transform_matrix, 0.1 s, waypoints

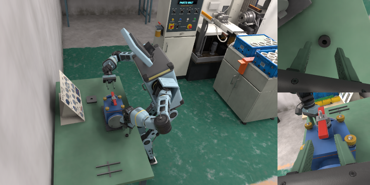R 394 -33 231, 2 97 -26, 100 -2 0, 40. L 334 312 62, 1 -1 -100, -70 71 -1, 44. Base. Camera 651 1382 1357, -26 -73 -63, -96 28 8
right matrix: 0.008 1.000 0.015 0.394 0.261 -0.017 0.965 -0.033 0.965 -0.004 -0.261 0.231; gripper: 0.040
left matrix: -0.713 -0.701 0.005 0.334 -0.701 0.713 -0.006 0.312 0.001 -0.008 -1.000 0.062; gripper: 0.044
base: 0.000 0.000 0.000

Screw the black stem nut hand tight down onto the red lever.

right matrix: 0.009 1.000 0.015 0.396 0.261 -0.017 0.965 -0.005 0.965 -0.004 -0.261 0.223
left matrix: -0.712 -0.702 0.006 0.334 -0.702 0.712 -0.007 0.313 0.001 -0.009 -1.000 0.029
